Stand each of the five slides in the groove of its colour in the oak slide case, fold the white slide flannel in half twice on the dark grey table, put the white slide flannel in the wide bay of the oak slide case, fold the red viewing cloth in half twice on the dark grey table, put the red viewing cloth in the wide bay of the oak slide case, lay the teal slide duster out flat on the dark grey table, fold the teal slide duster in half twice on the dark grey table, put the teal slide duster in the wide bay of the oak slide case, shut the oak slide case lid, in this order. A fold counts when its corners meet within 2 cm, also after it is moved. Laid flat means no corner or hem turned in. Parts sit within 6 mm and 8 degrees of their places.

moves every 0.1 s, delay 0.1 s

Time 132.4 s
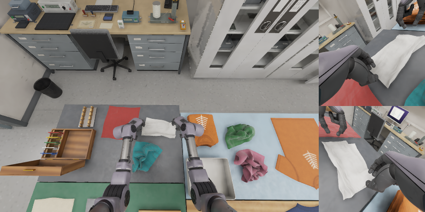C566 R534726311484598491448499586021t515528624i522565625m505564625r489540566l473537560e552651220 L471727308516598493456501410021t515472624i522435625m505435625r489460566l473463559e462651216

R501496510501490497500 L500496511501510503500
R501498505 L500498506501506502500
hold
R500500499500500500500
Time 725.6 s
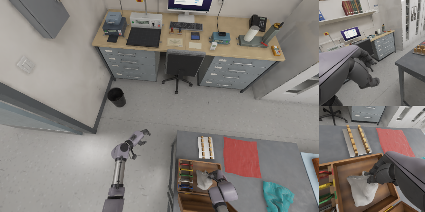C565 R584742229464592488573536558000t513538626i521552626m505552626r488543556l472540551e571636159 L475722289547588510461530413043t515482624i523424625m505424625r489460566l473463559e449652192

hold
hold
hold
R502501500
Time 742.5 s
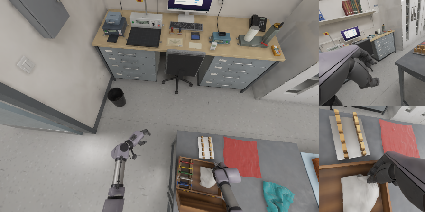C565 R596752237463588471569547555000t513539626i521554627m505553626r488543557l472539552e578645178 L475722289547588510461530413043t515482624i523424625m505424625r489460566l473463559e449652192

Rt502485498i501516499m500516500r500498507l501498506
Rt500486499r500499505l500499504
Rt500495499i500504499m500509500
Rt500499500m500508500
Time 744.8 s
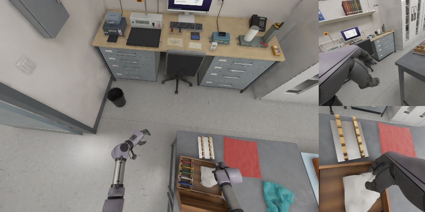C565 R597749238464589472570546555030t515524624i522569625m505569625r489540566l473538559e579643176 L475722289547588510461530413043t515482624i523424625m505424625r489460566l473463559e449652192

R506491504501500498500
R507491506501500498500
R507490506501500499500
R507490505501500499500
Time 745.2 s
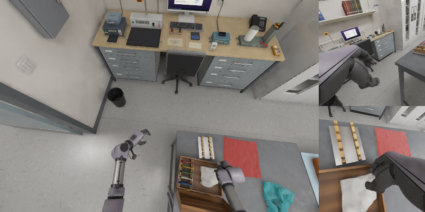C565 R600745240467590473571543556030t515524624i522569625m505569625r489540566l473538559e581642174 L475722289547588510461530413043t515482624i523424625m505424625r489460566l473463559e449652192

R507490505502500498500
R506491505
R506491505501500499500
R506491505501500498500
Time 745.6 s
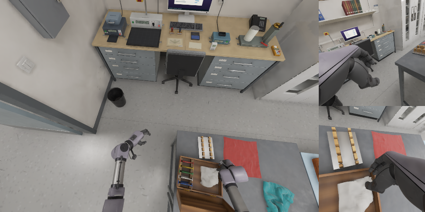C565 R603740242468592475572540557030t515524624i522569625m505569625r489540566l473538559e584640173 L475722289547588510461530413043t515482624i523424625m505424625r489460566l473463559e449652192

R505491504
R504492503501500499500
R504494502501500499500
R502497501
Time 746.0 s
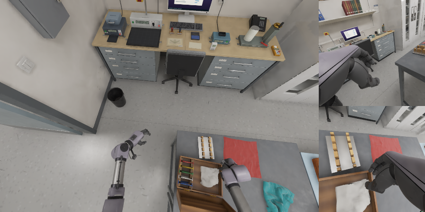C565 R605737244470593477573538558030t515524624i522569625m505569625r489540566l473538559e587639173 L475722289547588510461530413043t515482624i523424625m505424625r489460566l473463559e449652192

hold
hold
hold
R504502500
R508504500
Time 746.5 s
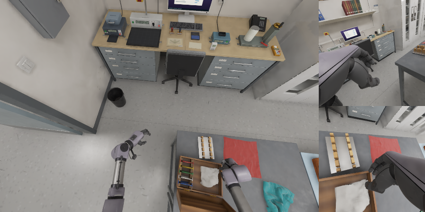C565 R605736244471593477573537558030t515524624i522569625m505569625r489540566l473538559e587638172 L475722289547588510461530413043t515482624i523424625m505424625r489460566l473463559e449652192

R510506500
R510507500
R511508500
R513508500
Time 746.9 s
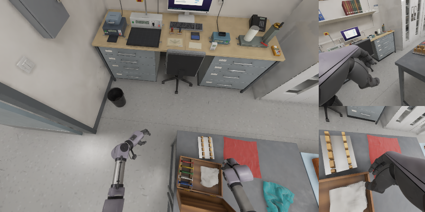C565 R610739244471593477573538558030t515524624i522569625m505569625r489540566l473538559e589638174 L475722289547588510461530413043t515482624i523424625m505424625r489460566l473463559e449652192

R512508500
R511507500
R510507500
R509506500
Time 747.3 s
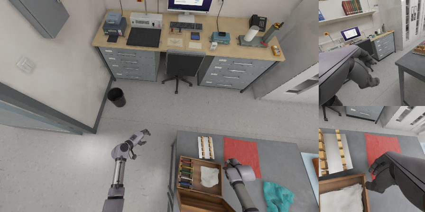C565 R615743244470593477573538558030t515524624i522569625m505569625r489540566l473538559e591639178 L475722289547588510461530413043t515482624i523424625m505424625r489460566l473463559e449652192

hold
hold
R500500500
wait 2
Rt515505500i501511501m500505502r500500501
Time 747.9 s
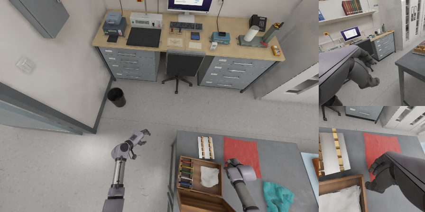C565 R617744244471593477573537558030t515524624i522569625m505569625r489540566l473538559e591639179 L475722289547588510461530413043t515482624i523424625m505424625r489460566l473463559e449652192

Rt540525492i503535498m500523504r500499516l500499506
Rt549545477i506558484m500557496r499526547l499507528
Rt533558462i506554475m500568481r494577546l492543543
Rt499557458m500552475r492597514l484579522
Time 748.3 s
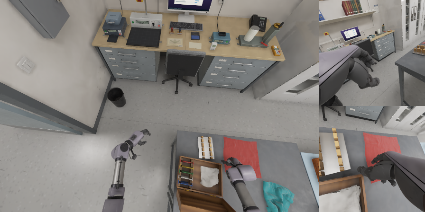C565 R617744244471593477573537558043t565557610i527618617m505613628r489551604l473539580e591639179 L475722289547588510461530413043t515482624i523424625m505424625r489460566l473463559e449652192

Rt486536473i502513489m500522485r493571486l484574494
Rt491512491i501505495m500509492l493533487
Rt500498503i499492508m500496503r499509492l499506495
Rt498486510i496462525m500458519r502481511l501495504
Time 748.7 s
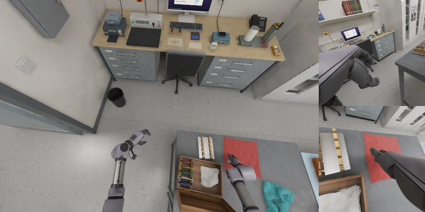C565 R617744244471593477573537558028t560601577i530639601m505650606r480639603l457616591e591639179 L475722289547588510461530413043t515482624i523424625m505424625r489460566l473463559e449652192

Rt488473512i493431526m500411505r507429513l508464513
Rt475461506i493427513m500409467r508405479l515429494
Rt468458496i495446499m500445450r505430453l513434467
Rt475470492i497471494r501474455l507464460
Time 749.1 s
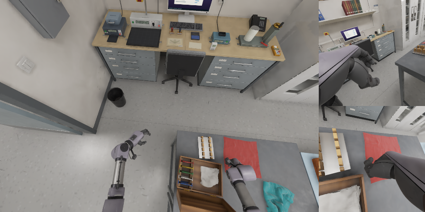C565 R617744244471593477573537558000t547575589i523573629m505560610r487566612l466573603e591639179 L475722289547588510461530413043t515482624i523424625m505424625r489460566l473463559e449652192

Rt486484494i499491498
Rt493496497i500497499m500499497r500500493
R499500500500501500500t498498498l500500495
R495500498502504497500t499499499
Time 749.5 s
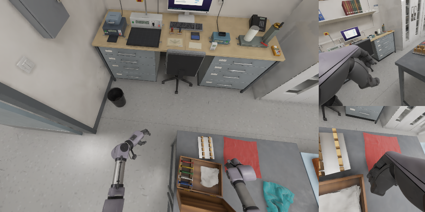C565 R617744244471593477573537558000t522545582i520547625m505544575r489540567l473537563e591639179 L475722289547588510461530413043t515482624i523424625m505424625r489460566l473463559e449652192

R489501495503508494500
R486501493504509493500
R486501494504510492500
R487501495504509492500
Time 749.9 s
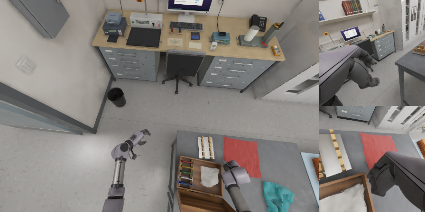C565 R612744242477596484582528550000t521545580i520547624m505543575r489540567l473537560e586640175 L475722289547588510461530413043t515482624i523424625m505424625r489460566l473463559e449652192

R487502494504509493500
R487501494504510493500
R487501494504510493500
R486501495504510492500
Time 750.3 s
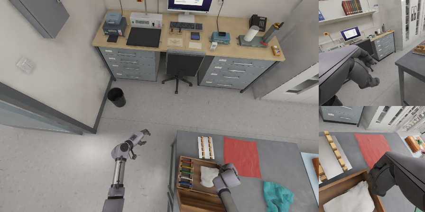C565 R607744240486599492591516539000t521545580i520547624m505543575r489540567l473537560e577642172 L475722289547588510461530413043t515482624i523424625m505424625r489460566l473463559e449652192

R487502494504509492500
R489504495504508492500
R491505495502507492500
R491506495502506492500
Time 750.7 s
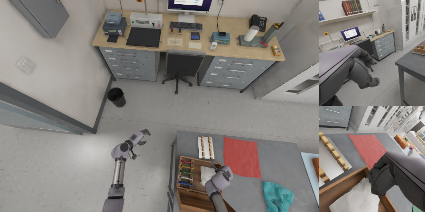C565 R602746238497600499596503528000t521545580i520547624m505543575r489540567l473537560e568644171 L475722289547588510461530413043t515482624i523424625m505424625r489460566l473463559e449652192

R491506496502505492500
R492506495501505492500
R492506495502506492500
R491506495502506492500
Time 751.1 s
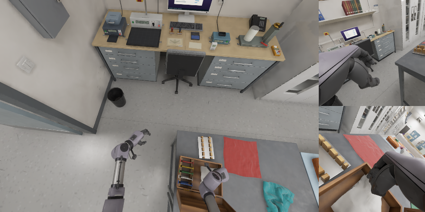C565 R599748236509600501598491519000t521545580i520547624m505543575r489540567l473537560e562646173 L475722289547588510461530413043t515482624i523424625m505424625r489460566l473463559e449652192

R491506495501505492500
R491506496501505492500
R491506495502505493500
R494504496501503495500
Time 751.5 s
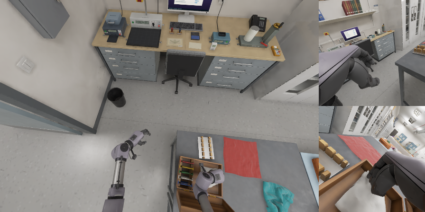C565 R596751234521598502597479511000t521545580i520547624m505543575r489540567l473537560e556648177 L475722289547588510461530413043t515482624i523424625m505424625r489460566l473463559e449653192

hold
hold
hold
hold
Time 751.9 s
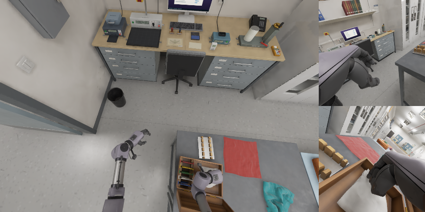C565 R595751234525597502596475509000t521545580i520547624m505543575r489540567l473537560e554649179 L475722289547588510461530413043t515482624i523424625m505424625r489460566l473463559e449653192

R500504500
R501508501500500499500
R501510502500500497500
R501510502501500497500
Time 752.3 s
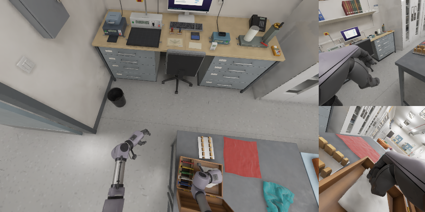C565 R595753234526597502596474509000t521545580i520547624m505543575r489540567l473537560e555649181 L475722289547588510461530413043t515482624i523424625m505424625r489460566l473463559e449652192

R501510501501500498500
R502510501500500498500
R501508501
R500506500
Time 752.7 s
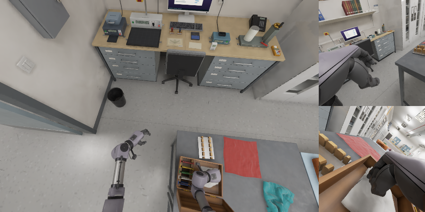C565 R596758235529596503595471509000t521545580i520547624m505543575r489540567l473537560e555651188 L475722289547588510461530413043t515482624i523424625m505424625r489460566l473463559e449652192

R500505499
R501505499
R501505500
R501505499
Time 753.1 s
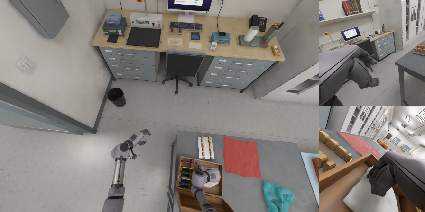C565 R596760235529596503595471509000t521545580i520547624m505543575r489540567l473537560e555652191 L475722289547588510461530413043t515482624i523424625m505424625r489460566l473463559e449653192

R501503498
R502502497
R503502497
R504502496i500502501
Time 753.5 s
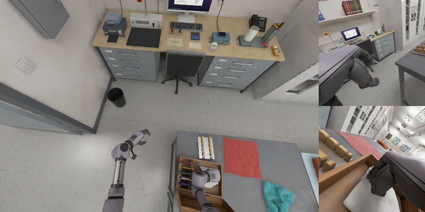C565 R596761235529596503595471509000t521545580i520544623m505543575r489540567l473537560e555652192 L475722289547588510461530413043t515482624i523424625m505424625r489460566l473463559e449653192

R505501496
R505501495i500505502
R504501496i500505502
R504501496i500505502
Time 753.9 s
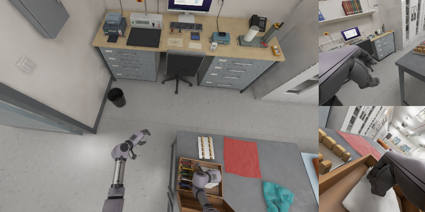C565 R598761234529596503595471509000t521544580i520545624m505543575r489540567l473537560e556652192 L475722289547588510461530413043t515482624i523424625m505424625r489460566l473463559e449653192

R504501496
R504501496
Ri500503501
R501500498
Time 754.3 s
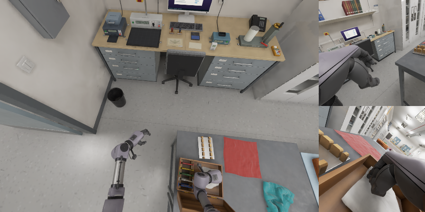C565 R599761233529596503595471509000t521544580i520547625m505543575r489540567l473537560e557652192 L475722289547588510461530413043t515482624i523424625m505424625r489460566l473463559e449653192

hold
hold
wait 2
R499498499i500500499
R499495499
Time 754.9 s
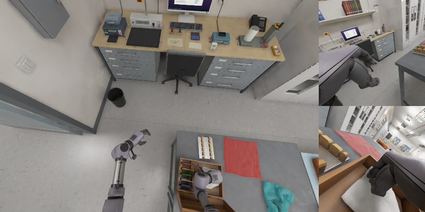C565 R599761233529596503595471509000t521544580i521549625m505543575r489540567l473537560e557652191 L475722289547588510461530413043t515482624i523424625m505424625r489460566l473463559e449653192

R498493499i500499500
R498493500i500502501
R498493500i500501500
R498493500
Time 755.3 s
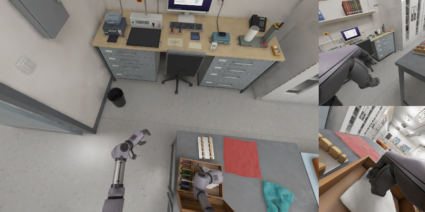C565 R599758233529596503595471509000t521544580i520548625m505543575r489540567l473537560e556651188 L475722289547588510461530413043t515482624i523424625m505424625r489460566l473463559e449653192

R498489500
R497485500
R497483501
R498484501
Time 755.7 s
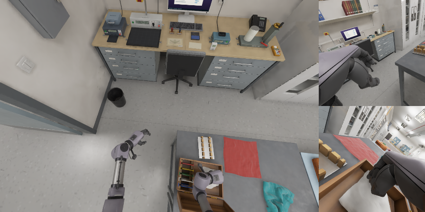C565 R598752233529596503595471509000t521544580i520545624m505543575r489540567l473537560e556650182 L475722289547588510461530413043t515482624i523424625m505424625r489460566l473463559e449653192

R499490500
hold
hold
hold
R504498502499498504500
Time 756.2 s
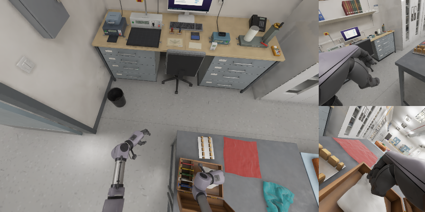C565 R597749233529596503595471509000t521544580i520545624m505543575r489540567l473537560e555648178 L475722289547588510461530413043t515482624i523424625m505424625r489460566l473463559e449653192

R508496503498496509500
R511495504498495510500
R509495505498494510500
R509495506498494511500
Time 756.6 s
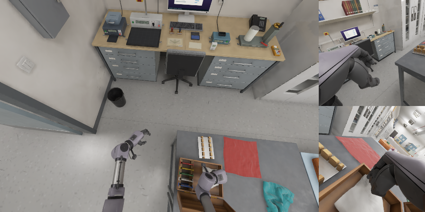C565 R600748234519598502597481514000t521544580i520545624m505543575r489540567l473537560e559647175 L475722289547588510461530413043t515482624i523424625m505424625r489460566l473463559e449652192

R509495504498495511500
R509494505498495510500
R509495505498494510500
R510495505498494510500
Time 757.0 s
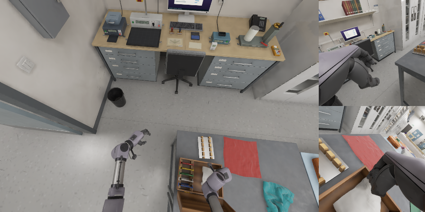C565 R603746236503600500597497523000t521544580i520545624m505543575r489540567l473537560e566644171 L475722289547588510461530413043t515482624i523424625m505424625r489460566l473463559e449652192

R509495505498494510500
R509497504497493509500
R510500504497492508500
R512500504497492507500
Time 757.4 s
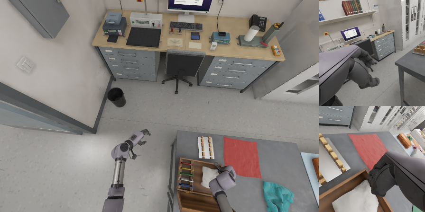C565 R606744238489599496594512532000t521544580i520545624m505543575r489540567l473537560e574642170 L475722289547588510461530413043t515482624i523424625m505424625r489460566l473463559e449652192

R512500504497492506500
R512500503496492506500
R511501503496492506500
R511501504496492507500
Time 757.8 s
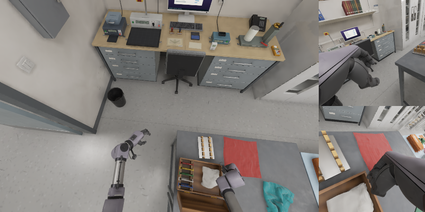C565 R611744239480597489588523542000t521544580i520545624m505543575r489540567l473537560e582641172 L475722289547588510461530413043t515482624i523424625m505424625r489460566l473463559e449652192

R511501504497492507500
R511500504497492507500
R510500503497492506500
R507500503
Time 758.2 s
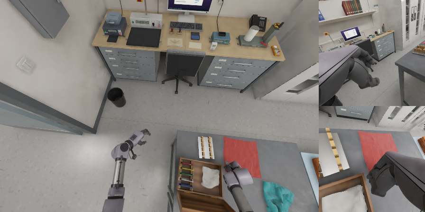C565 R615744241472594482579534551000t521544580i520545624m505543575r489540567l473537560e589639176 L475722289547588510461530413043t515482624i523424625m505424625r489460566l473463559e449652192

R502500501499499501500
hold
R500500500
hold
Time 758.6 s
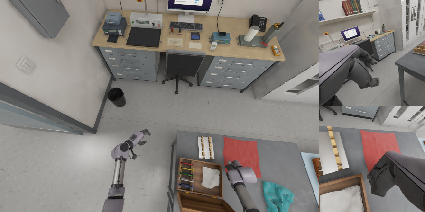C565 R617744241469593479576537554000t521544580i520545624m505543575r489540567l473537560e591639178 L475722289547588510461530413043t515482624i523424625m505424625r489460566l473463559e449652192

hold
R504500500501502498500
R507500500502505496500
R509501500502508494500
R510502500502510493500
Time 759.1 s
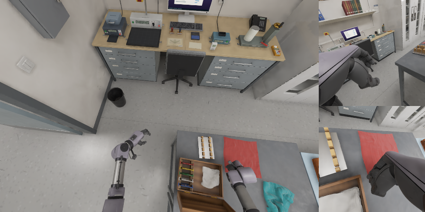C565 R619744241471594481579534551000t521544580i520545624m505543575r489540567l473537560e591639178 L475722289547588510461530413043t515482624i523424625m505424625r489460566l473463559e449652192

R511503501502510493500
R512504500502510492500
R510505500503511492500
R509506501503512492500
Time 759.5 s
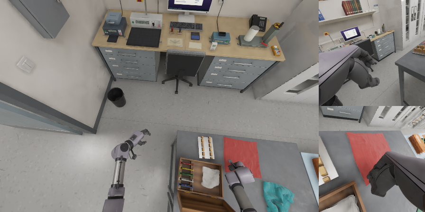C565 R624746242479597487589524540000t521544580i520545624m505543575r489540567l473537560e589641179 L475722289547588510461530413043t515482624i523424625m505424625r489460566l473463559e449652192

R509507502503512491500
R509508502503512491500
R508510501503511492500
R508511501503511492500
